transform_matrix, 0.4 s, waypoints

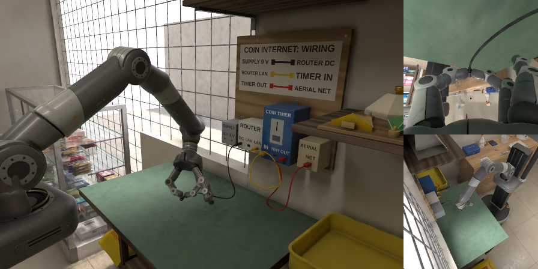R 541 -111 887, -55 -27 -79, 32 -94 10, 4, tips 0 -17 158, 30 96 176, 0 10 161, -30 96 176. Camera -170 -693 1384, 79 55 -27, 58 -82 0
matrix: 0.773 0.321 -0.548 0.541 0.202 -0.942 -0.266 -0.111 -0.601 0.095 -0.793 0.887; gripper: 0.004; thumb: 0.000 -0.017 0.158; index: 0.030 0.096 0.176; middle: 0.000 0.010 0.161; ring: -0.030 0.096 0.176

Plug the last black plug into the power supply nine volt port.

matrix: 0.511 0.692 -0.510 0.566 0.502 -0.722 -0.477 -0.106 -0.698 -0.012 -0.716 0.922; gripper: 0.000; thumb: 0.000 0.003 0.145; index: 0.030 0.095 0.176; middle: 0.000 -0.020 0.138; ring: -0.030 0.095 0.176
